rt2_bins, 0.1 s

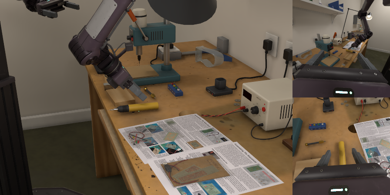R 190 -386 70, 47 -47 -75, -71 -71 0, 69. L 396 76 273, -17 -98 -7, -98 18 -11, 110. Camera -875 -1014 580, 80 45 -39, 48 -87 -2

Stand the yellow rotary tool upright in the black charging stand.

0 128 128 122 128 128 128 137 128 128 128 128 128 128 0
